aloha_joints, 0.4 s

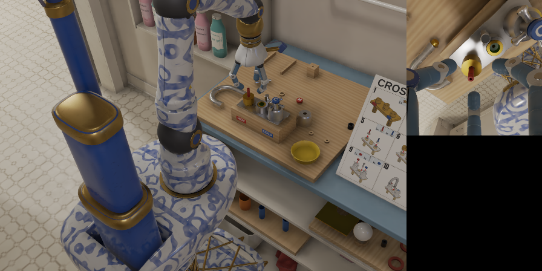R joints -4 4 1 124 0 52 169, 397 28 904, 0 0 -100, -96 -27 0, 50, tips 0 -33 147, 29 17 147, -29 16 147. Torso joints 432. Base. Camera -485 -652 1799, 49 52 -70, 65 -76 -10
[-0.066, 0.071, 0.016, 2.162, -0.001, 0.905, 2.951, 0.36, 0.000, -0.033, 0.147, 0.029, 0.017, 0.147, -0.029, 0.016, 0.147, 0.432, 0.000, 0.000, 0.000]

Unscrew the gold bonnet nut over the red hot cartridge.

[-0.815, 0.135, -0.752, 2.207, 0.128, 0.840, 2.989, 0.35, 0.000, -0.033, 0.147, 0.029, 0.017, 0.146, -0.029, 0.016, 0.147, 0.432, 0.000, 0.000, 0.000]
